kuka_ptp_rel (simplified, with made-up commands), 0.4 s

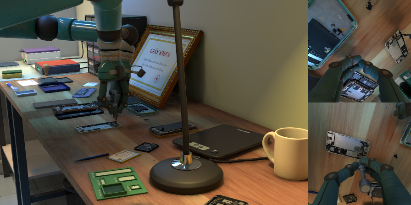R joints 130 52 -109 102 104 -62 52, 504 -97 63, 1 0 -100, 95 30 1, 3, tips 0 -10 145, 12 9 146, -12 13 145. L joints 106 34 -73 59 -79 91 -91, 563 42 38, -28 -12 -95, -70 -65 29, 0, tips 0 6 145, 12 -4 146, -12 -3 146. Torso joints 380. Base. Camera 71 -1256 391, 43 87 -25, 90 -45 -2

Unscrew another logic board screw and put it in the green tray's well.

R: PTP_REL {A1 -2.09, A2 1.01, A3 2.69, A4 0.34, A5 -1.62, A6 -1.64, A7 -34.89}
R: GRIP(0.0)
L: PTP_REL {A1 -0.04, A2 -0.07, A3 -0.02, A4 -0.13, A5 -0.01, A6 -0.01, A7 -0.09}
